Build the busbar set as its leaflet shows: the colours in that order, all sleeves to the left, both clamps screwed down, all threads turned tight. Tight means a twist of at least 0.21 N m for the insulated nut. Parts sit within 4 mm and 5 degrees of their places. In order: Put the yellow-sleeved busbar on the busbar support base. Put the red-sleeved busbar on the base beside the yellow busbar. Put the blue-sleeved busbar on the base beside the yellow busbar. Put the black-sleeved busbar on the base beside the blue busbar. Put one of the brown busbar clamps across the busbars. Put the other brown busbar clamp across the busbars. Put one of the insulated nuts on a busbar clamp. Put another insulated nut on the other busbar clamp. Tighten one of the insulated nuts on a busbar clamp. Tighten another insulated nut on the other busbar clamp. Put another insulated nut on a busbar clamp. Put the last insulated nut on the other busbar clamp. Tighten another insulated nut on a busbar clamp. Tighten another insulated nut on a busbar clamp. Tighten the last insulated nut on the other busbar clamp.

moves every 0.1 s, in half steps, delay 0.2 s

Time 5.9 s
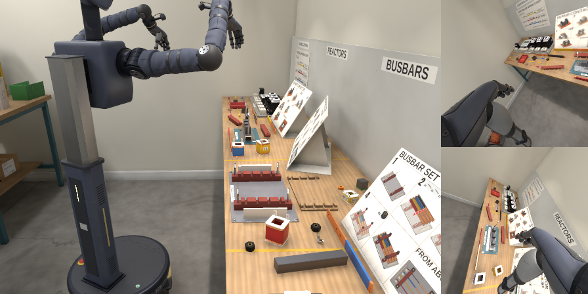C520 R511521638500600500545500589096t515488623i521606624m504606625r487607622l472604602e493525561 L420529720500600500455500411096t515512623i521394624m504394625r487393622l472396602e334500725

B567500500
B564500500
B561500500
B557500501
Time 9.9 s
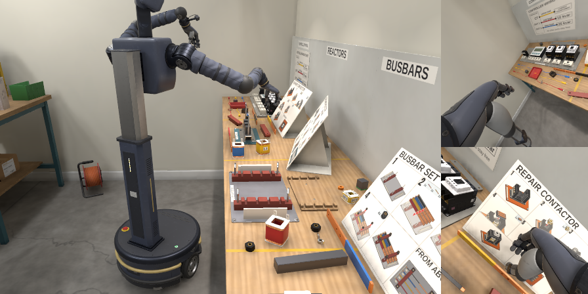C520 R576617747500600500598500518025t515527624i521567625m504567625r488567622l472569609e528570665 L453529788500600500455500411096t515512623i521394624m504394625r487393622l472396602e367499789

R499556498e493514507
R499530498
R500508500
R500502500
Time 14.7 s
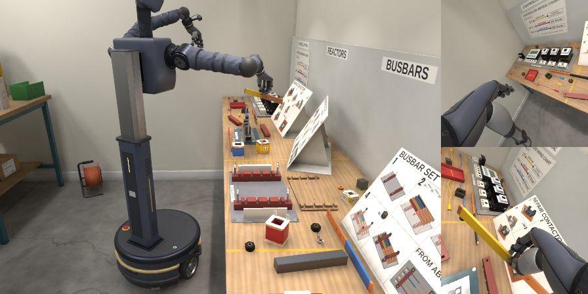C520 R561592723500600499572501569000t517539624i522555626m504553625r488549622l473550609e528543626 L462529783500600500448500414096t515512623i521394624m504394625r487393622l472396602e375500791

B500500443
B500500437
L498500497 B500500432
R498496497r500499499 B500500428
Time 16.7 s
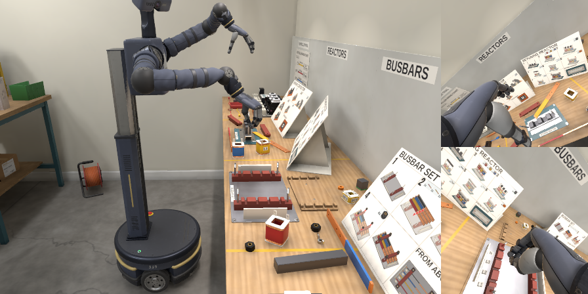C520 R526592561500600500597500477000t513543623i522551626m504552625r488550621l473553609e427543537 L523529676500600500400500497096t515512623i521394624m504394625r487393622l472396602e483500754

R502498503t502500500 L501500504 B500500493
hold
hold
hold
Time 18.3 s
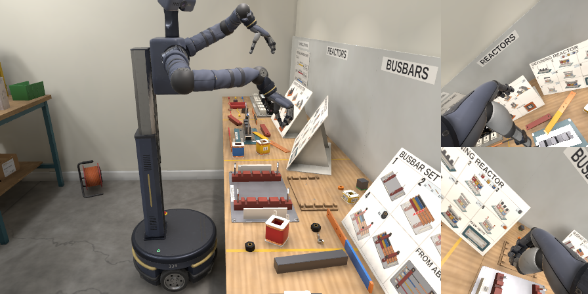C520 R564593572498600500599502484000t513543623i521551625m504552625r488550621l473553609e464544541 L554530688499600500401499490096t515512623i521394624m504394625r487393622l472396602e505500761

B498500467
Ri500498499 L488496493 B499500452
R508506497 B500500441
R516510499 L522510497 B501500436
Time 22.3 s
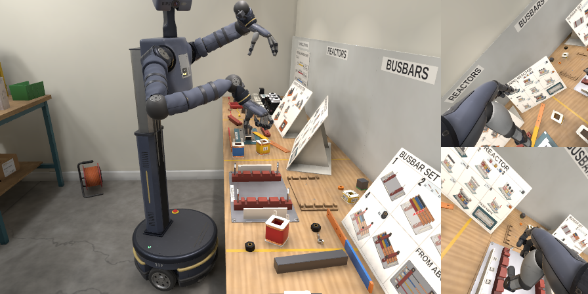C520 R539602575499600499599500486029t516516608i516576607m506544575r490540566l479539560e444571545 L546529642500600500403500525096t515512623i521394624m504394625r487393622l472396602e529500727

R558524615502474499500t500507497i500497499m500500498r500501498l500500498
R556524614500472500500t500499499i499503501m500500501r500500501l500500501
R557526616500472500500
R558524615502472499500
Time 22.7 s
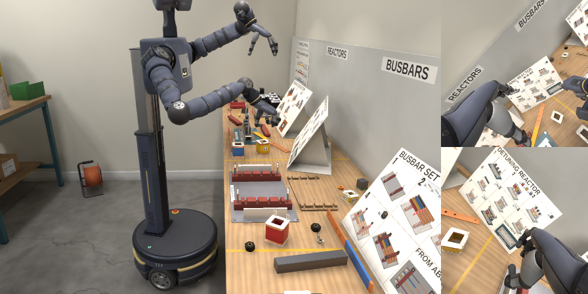C520 R550607597499600500600501504022t516521606i517572606m506544573r490540565l478539558e457577553 L546529642500600500403500525096t515512623i521394624m504394625r487393622l472396602e529500727

R558524615502472499500
R556526614499474498500
R556526614501474497500
R553534607502474499500
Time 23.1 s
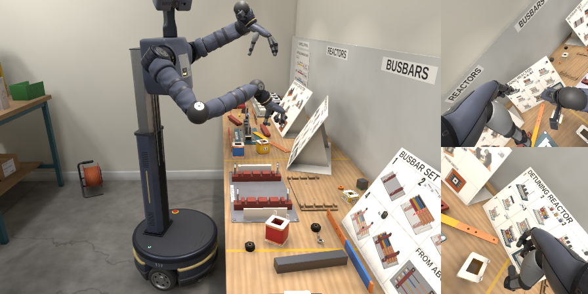C520 R565614626499600499596501528027t516518607i516576607m506544574r490540566l478539560e478581574 L546529642500600500403500525096t515512623i521394624m504394625r487393622l472396602e529500727

R545552588502478499500
R531570561502486499500
R515584529e502516535
R503582505
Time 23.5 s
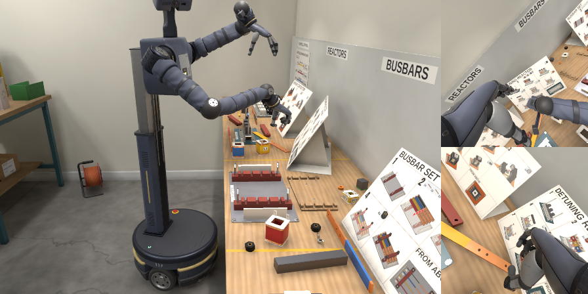C520 R574622645500600500590501543027t516518607i516576607m506544574r490540566l478539560e486581587 L546529642500600500403500525096t515512623i521394624m504394625r487393622l472396602e529500727

R499568496501500497500
R499544496
R499520498
R500506500500500500500
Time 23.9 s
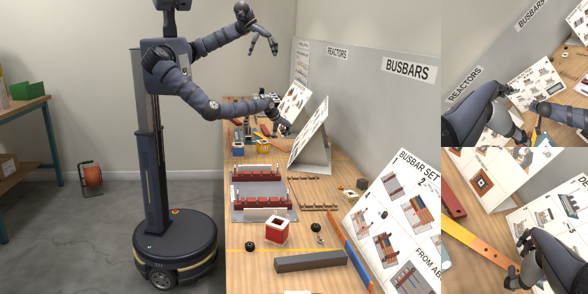C520 R575639647500600500590500544027t516518607i516576607m506544574r490540566l478539560e486585594 L546529642500600500403500525096t515512623i521394624m504394625r487393622l472396602e529500727

hold
hold
hold
R499520498500502500500t500501500i500499500
R500540500
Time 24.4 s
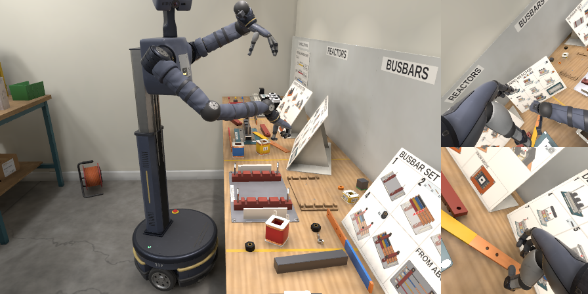C520 R575640647500600500590500544027t516518607i516576607m506544574r490540566l478539560e486586594 L546529642500600500403500525096t515512623i521394624m504394625r487393622l472396602e529500727

R500546500
R502540499500502500500
R500536500
R498532501
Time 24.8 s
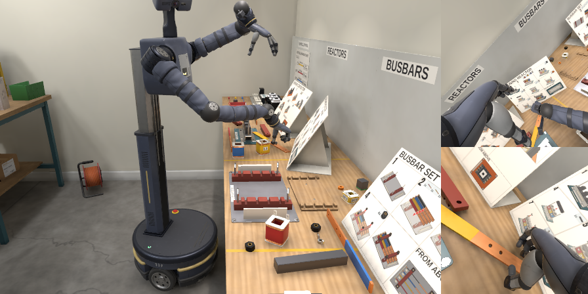C520 R575648647500600500590500543026t516519607i516575607m506544574r490540566l478539560e485588597 L546529642500600500403500525096t515512623i521394624m504394625r487393622l472396602e529500727

R499520498
Ri500501501
hold
hold
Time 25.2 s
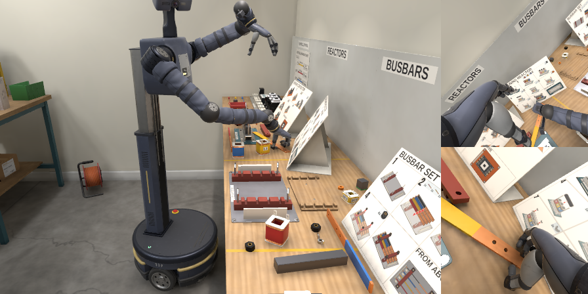C520 R575652647500600500590500543025t516519606i516574607m506544574r490540566l478539560e485588599 L546529642500600500403500525096t515512623i521394624m504394625r487393622l472396602e529500727

Rt501504500i500497501
Ri500496501
Rt501504500
Rt500498501i501496501
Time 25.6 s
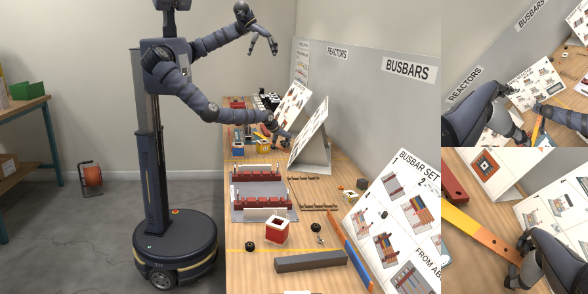C520 R575652647501600500590499543023t516520606i517573607m506544574r490540566l478539560e485588599 L546529642500600500403500525096t515512623i521394624m504394625r487393622l472396602e529500727

Ri501496501
Ri501496501
Rt500498500i500496500
Ri500496500
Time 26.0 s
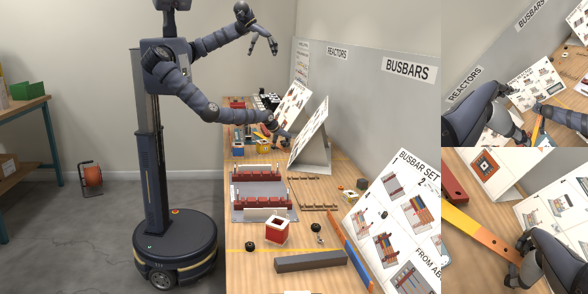C520 R576652647501600500590499543020t516521606i518568607m506544574r490540566l478539560e485588599 L546529642500600500403500525096t515512623i521394624m504394625r487393622l472396602e529500727

R496508498i500496501
Ri500496501
Ri500496501
Rt500503500i500498499m500500499r500500499l501500499
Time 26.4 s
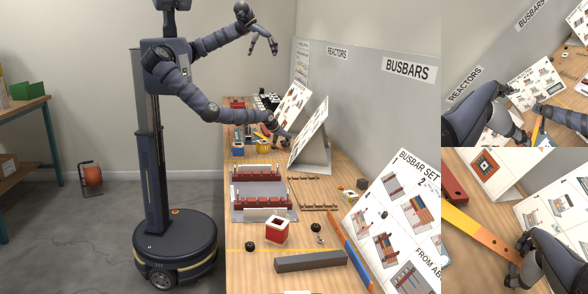C520 R576652647501600500590499543019t516520606i518564607m506544574r490540566l478539560e485588599 L546529642500600500403500525096t515512623i521394624m504394625r487393622l472396602e529500727

Rt500507499i501494497m500500497r500500497l501500497
Rt501511498i502491496m500500497
Rt501508498m500500497r500500497l501500497
Rt501509498i502488496m500500497r500500497
Rm500500497l500500498
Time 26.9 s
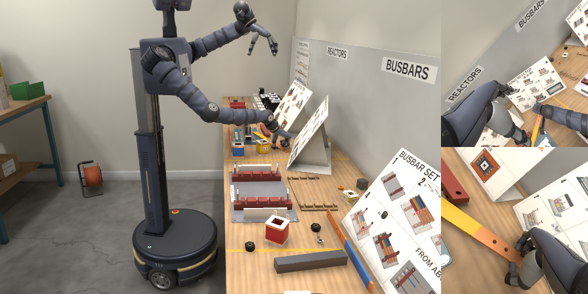C520 R575652647500600500591500543014t517524606i518564607m506544571r491540563l479539557e485588599 L546529642500600500403500525096t515512623i521394624m504394625r487393622l472396602e529500727

Rt500508497m500500497r500500497l500500498
hold
Rm500500497r499500497l500501498
R500502500497500499500
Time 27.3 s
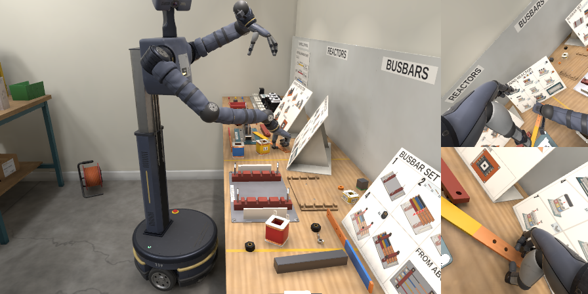C520 R575652647500600500590500543014t517525607i518564608m506544567r491540560l479539554e485588599 L546529642500600500403500525096t515512623i521394624m504394625r487393622l472396602e529500727

R500494500494500499500m500500497r500501498l500501498
R500486500493500497500
R500480500492500496500
R498472501493500493500i502487493m500501499r499501499l500501499
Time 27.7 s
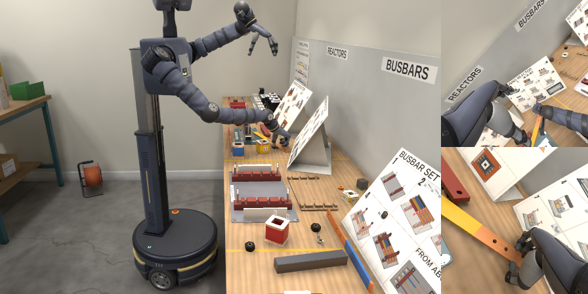C520 R575652647501600497590500543014t517526607i518564609m506544564r490540557l479541552e485588599 L547529642500600500403500525096t515512623i521394624m504394625r487393622l472396602e529500727

R498466501495500489500
R498464504494498485500
R498462504495498479500r500502499
R499462506498496475500
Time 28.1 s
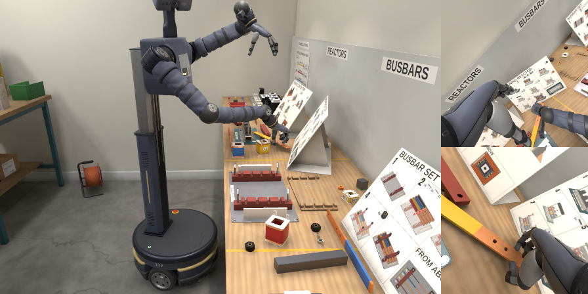C520 R575646647508599492590496543014t517526607i517565609m506545563r490541556l478542551e484589597 L546529642500600500403500525096t515512623i521394624m504394625r487393622l472396602e529500727

R498464504500494471500
R496464505504494466500e468518474
R496466505506494462500
R496472505509492463500
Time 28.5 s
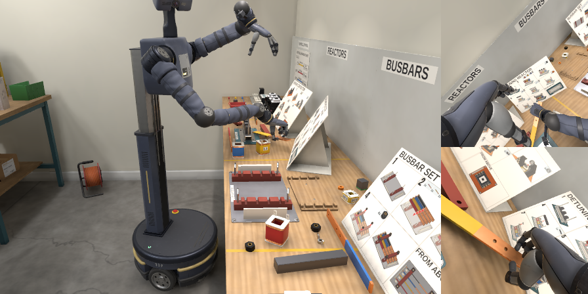C520 R576637648531595492585475546014t517526607i517565609m506545563r490543556l478542551e477593590 L547529642500600500403500525096t515512623i521394624m504394625r487393622l472396602e529500727

R498480504510490464500
R498486501510492469500
R498492501510494476500
hold
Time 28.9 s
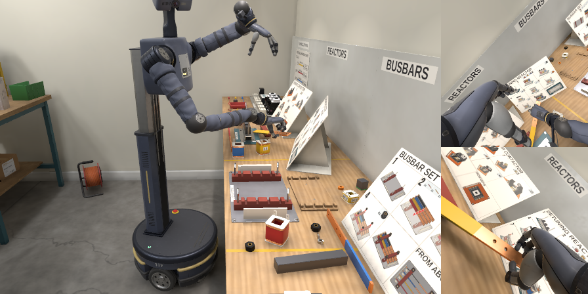C520 R576632649553585500574453549014t517526607i517565609m506545563r490543556l478542551e470597588 L546529642500600500403500525096t515512623i521394624m504394625r487393622l472396602e529500727

R500498500502498496500
R500498500
hold
hold
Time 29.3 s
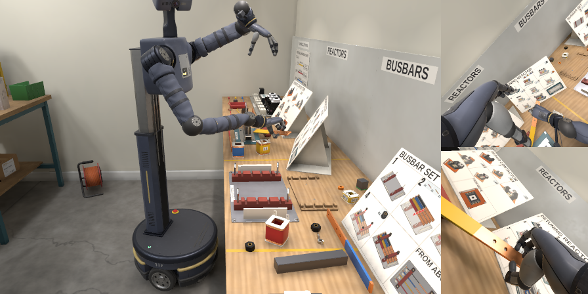C520 R577632649560580505568446549014t517526607i517565609m506545563r490543556l478542551e466600589 L547529642500600500403500525096t515512623i521394624m504394625r487393622l472396602e529500727

hold
hold
R498496504t499506497i503486492
hold
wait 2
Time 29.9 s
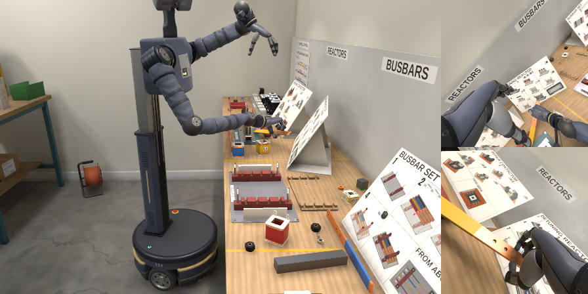C520 R577631649560580505568446549014t517526607i518565609m506545563r490543556l478542551e466600589 L547529642500600500403500525096t515512623i521394624m504394625r487393622l472396602e529500727

R497494502500498493500
R497488502503496486500
R495484503502496482500
R497482502503496479500
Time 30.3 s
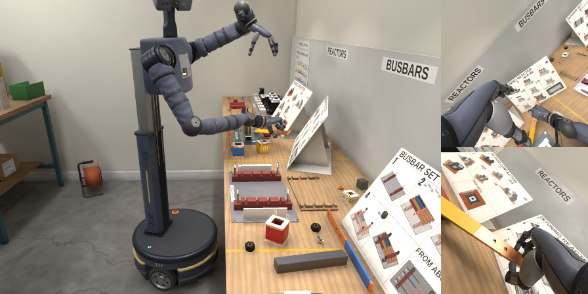C520 R576631650563578506566443549014t517526607i518565609m506545563r490543556l478542551e465601590 L547529642500600500403500525096t515512623i521394624m504394625r487393622l472396602e529500727

R497486502504494481500
R497490502503496486500
R498494501503498493500
R498496501
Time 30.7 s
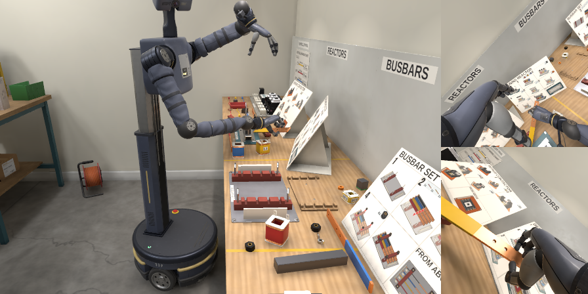C520 R576627650573568510555433550014t517526607i518564609m506545563r490543556l478542551e460605593 L546529642500600500403500525096t515512623i521394624m504394625r487393622l472396602e529500727

hold
hold
L510520518496498508500t500492501i500508501m500508500r500508500l500506503
L521544539491498518500t500489501i500512501m500512500r500512500l500509505
L536570560487496528500t500487501i500513500m500512500r500512500
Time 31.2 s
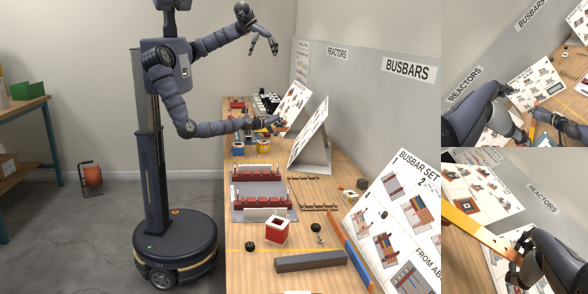C520 R576627650574567511554432549014t517526607i518564609m506545563r490543556l478542551e459606594 L547529642500600500403500525096t515512623i521394624m504394625r487393622l472396602e529500727

L546586575484494533500t500488500i500511500m500512500r500512500l501506503
L549596583481490537500t500488500i500512500m500512500r500512500l501509503
L547598584481488539500t500488500i500513500m500512500r500512500l500511502e489582592
L546600582480488538500t500488500i500512500m500512500r500512500l500513501e479574587
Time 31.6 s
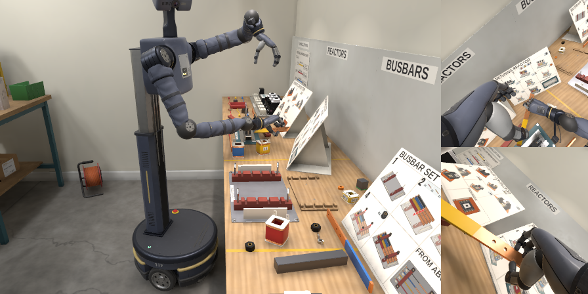C520 R576627650574567511554432549014t517526607i518564609m506545563r490543556l478542551e459606594 L554546656478597488404481522069t515495624i521412625m504411625r488410622l472406607e532518747

L546600582480486538500t500489500i500512500m500512500r500512500
L547602584481482537500t500491500i500512500m500512500r500512500l500509499
L547602584483482536500t500491500i500505500m500505500r500505500l500511500
L545604581483482536500t500496500i500504500m500505500r500505500l500504500
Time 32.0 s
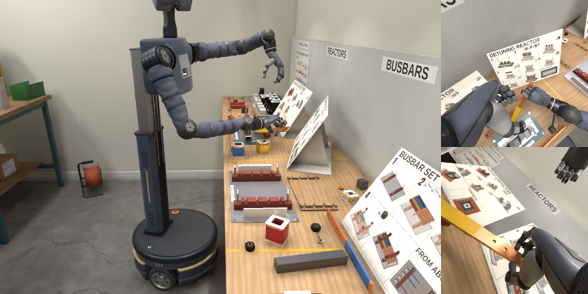C520 R576627650574567511554432549014t517526607i518564609m506545563r490543556l478542551e459606593 L563565671455585473411459518042t515482625i521426625m504424625r488424622l473421609e528531761

L539604572485482532500t500496500m500504500r500504500l500505500
L527604554490486524500m500501500r500503500e488544508
L518600534495490513500t501488497i500507498m500503499e493536500
L508596516497494507500t500497499i500502499m500501499
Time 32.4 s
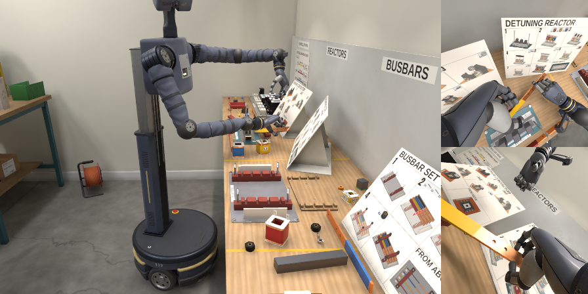C520 R576627650574567511554432549014t517526607i518564609m506545563r490543556l478542551e459606593 L573590690439564454424437513026t515475625i521434625m504433625r488433622l472430609e523546769

L502590506t500501500i500499500m500501500
L500574500i500496501
L499554498
L497530499
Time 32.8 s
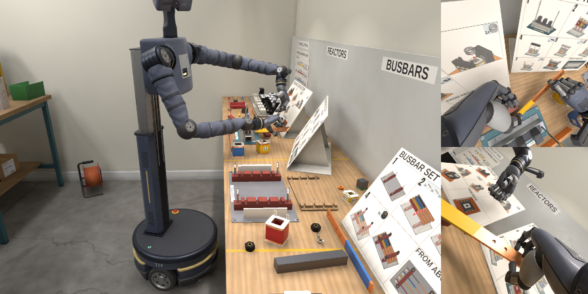C520 R576627650574567511554432549014t517526607i518564609m506545563r490543556l478542551e459606594 L575609693437560450427433512019t515470623i521436625m504434625r488433622l472432609e522553768

L497510499
hold
hold
hold
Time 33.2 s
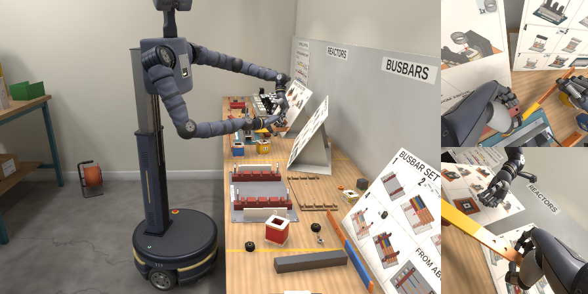C520 R576627650574567511554432549014t517526607i518564609m506545563r490543556l478542551e459606594 L575617693437560451427433512023t515472624i521434625m504434625r488433622l472432609e522556766

hold
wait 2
L497504485
L496512469
L495518460
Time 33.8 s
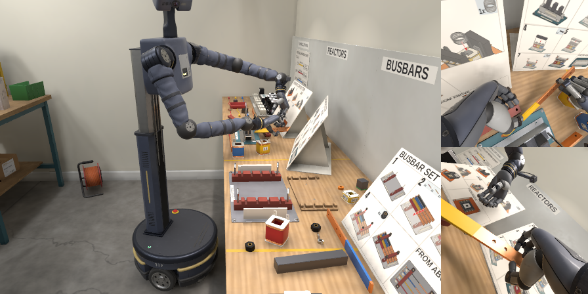C520 R576627650574567511554432549014t517526607i518564609m506545563r490543556l478542551e459606594 L575617693437560451426433512023t515472624i521434625m504434625r488433622l472432609e522556766

L496518459
L496518459
L496518462e511504473
L494516466
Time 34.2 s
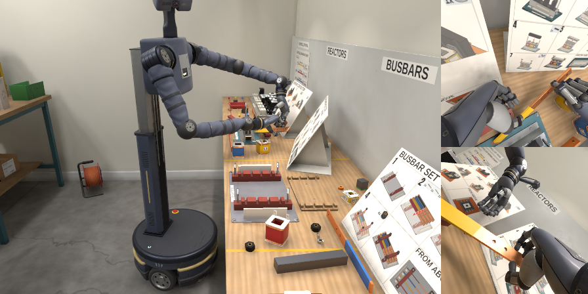C520 R576627650574567511554432549014t517526607i518564609m506545563r490543556l478542551e459606594 L574621684437560451427433512023t515472624i521434625m504434625r488433622l472432609e524559761

L494514466
L491512470
L492510477
L494506487
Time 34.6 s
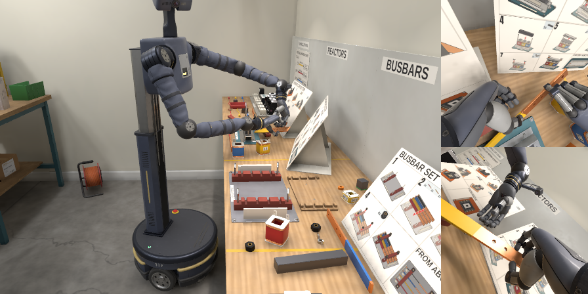C520 R576627650574567511554432549014t517526607i518564609m506545563r490543556l478542551e459606594 L573625675437560451427433512023t515472624i521434625m504434625r488433622l472432609e526561755

L497502495
hold
Rt498506497i503486491
hold
hold
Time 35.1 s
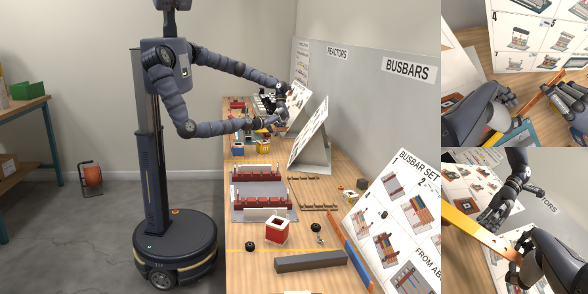C520 R576627650574567511554432549014t517526607i518564609m506545563r490543556l478542551e459606594 L572625673437560451427433512023t515472624i521434625m504434625r488433622l472432609e526561754

L492508496502500496500
L486516490500500493500
L482518488498500494500
L482516488
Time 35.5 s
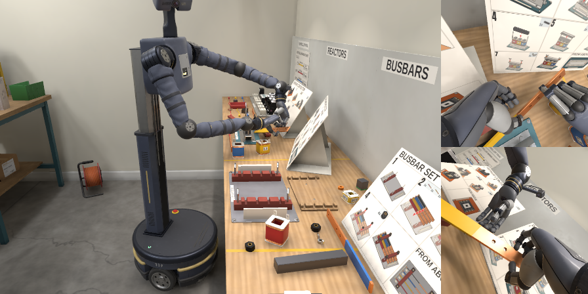C520 R576627650574567511554432549014t517525608i520564608m506545563r490543556l478542551e459606594 L571626673438561451426434511023t515472624i521434625m504434625r488433622l472432609e526561754

L482514488
L485514488
L490508492
hold
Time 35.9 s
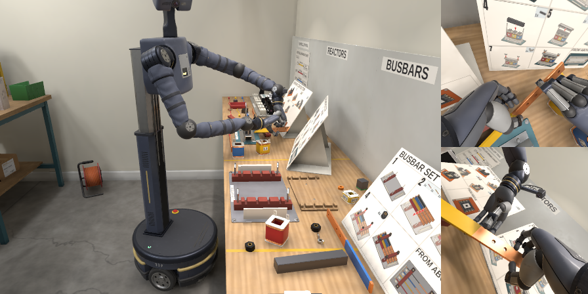C520 R576627650574567511554432549014t517525608i520564608m506545563r490543556l478542551e459606594 L567631670440562450424436512023t515472624i521434625m504434625r488433622l472432609e525564755

hold
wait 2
Lt500497500i500503500m500504500r500504500l500504500
Lt500496500i500504500m500505500r500505500l500505500
Li500504500m500505500r500505500l500505500
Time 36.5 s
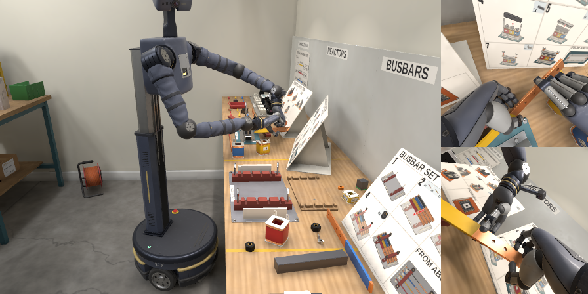C520 R576627650574567511554432549014t517525608i520564608m506545563r490543556l478542551e459606594 L567631669440562450424436512023t515472624i521434625m504434625r488434622l472432609e525564754

Lt500497500i500504500m500505500r500505500l500505500
Lt500497500i500504500m500505500r500505500l500505500
Lt500497500i500505500m500505500r500505500l500505500
Rt499507496i500487493 Lt499497500i500505500m500505500r500505500l500505500
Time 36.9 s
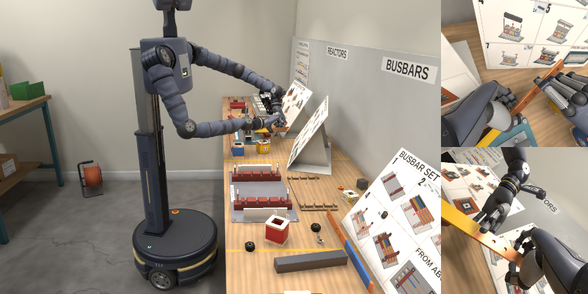C520 R576627650574567511554432549014t517525608i520564608m506545563r490543556l478542551e459606594 L567631669440562450424436512012t515467624i521439625m504441625r488440622l472439609e525564754

Lt499497500i500501500m500505500r500505500l500505500
Lt500497501i500499500m500505500r500505500l500504500
Lt500496500m500500499
Lt500497500m500500499
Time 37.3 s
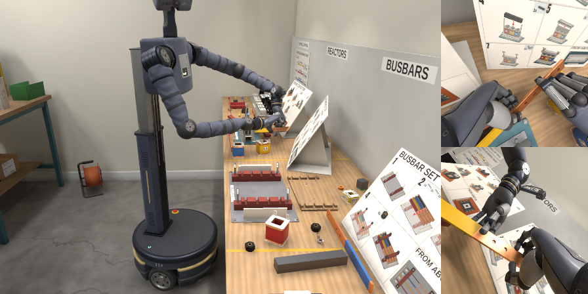C520 R576627650574567511554432549014t517525608i518564608m506545563r490543556l478542551e459606594 L567631669440562450424436512005t515464624i521442626m504446626r488447622l472445609e525564754

Lt501492497i500506498m500505498r500503500l501503500
Lt502485494i499510496m500508497
Lt502479491i499513495m501510496r501504498
Lt501483493i499510497m501508497
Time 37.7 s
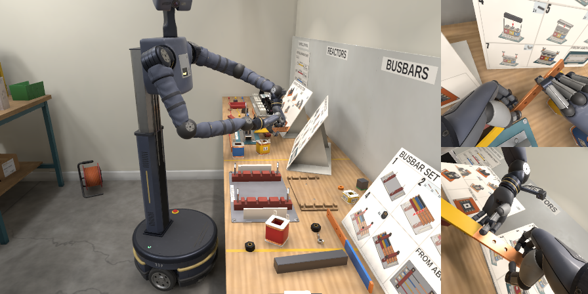C520 R576627650574567511554432549014t517525608i518564608m506545563r490543556l478542551e459606594 L567631669440562450424436512001t515461624i521443625m503447626r487450622l473449609e525564754

Lt502481492i500510496m501508496r501504498
Lt502480491i500511496
Lr500503498
Lt501480491i499510496r500503498
Rt499505498i502490495
Rt500502499i501496499
Rt500499500i500501500
Rt500498500i500502500
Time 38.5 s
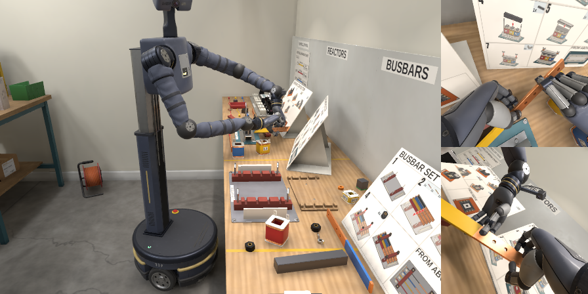C520 R576627650574567511554432549014t517525608i518564608m506545563r490543556l478542551e459606594 L567631669440562450424436512000t516461624i521444625m504447626r487451621l473450609e525564754

Rt499496500i499503499
Rt499495500i499504500
Rt496490501i498511500m500499505r500498504l500499504
Rt499491500m500498507r500499504l500499503
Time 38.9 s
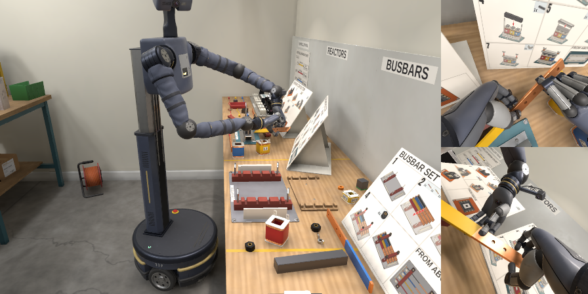C520 R576627650574567511554432549019t517521608i517567608m506545563r490543556l478542551e459606594 L567632669440562451424436512000t516460623i521443625m504447626r487450622l473450609e525564754

Rt500498499m500499507r500498507l501498506 Lt501481493i499511496m500509496r501504498
Ri500502499m500500506l500499503
Rm500501504r500500503l500500503
Rt501502499r500500502l500500502
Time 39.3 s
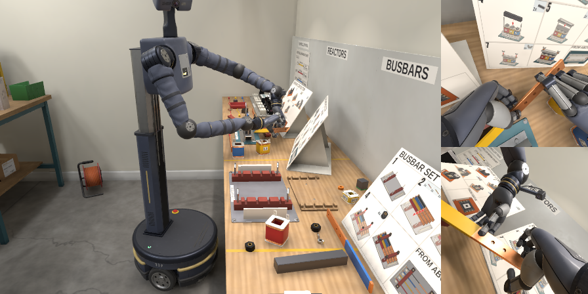C520 R576627650574567511554432549031t515514608i516577608m506543570r490541562l478540556e459606594 L567632669440562451424436512000t515460623i521443625m504447626r487450622l473450609e525564754

Rm500500501r500500502l501499502
Rm500500501l501500501
Rr500500501l501500501
R497498499
